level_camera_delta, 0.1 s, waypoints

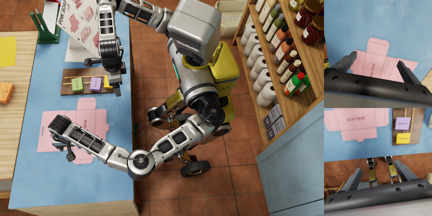R -151 898 571, -1 100 1, -21 -1 98, 88. L -302 1018 347, 0 100 0, -100 0 -7, 110. Base. Camera 1121, 3 89 46, 100 -3 0

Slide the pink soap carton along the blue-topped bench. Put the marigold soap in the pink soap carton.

R474539550503506500500 L501519500501501500500 B500500500
